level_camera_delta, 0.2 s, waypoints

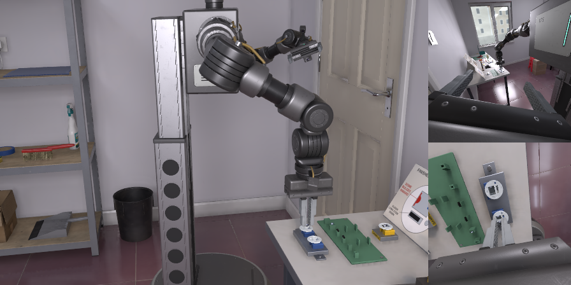R 223 540 1093, 0 100 0, -99 0 -15, 9. L 355 209 1888, -18 7 -98, -91 36 19, 110. Base. Camera 588, -1 29 96, 100 3 0

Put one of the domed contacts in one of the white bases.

R500502501500500499491 L500500500 B500500500
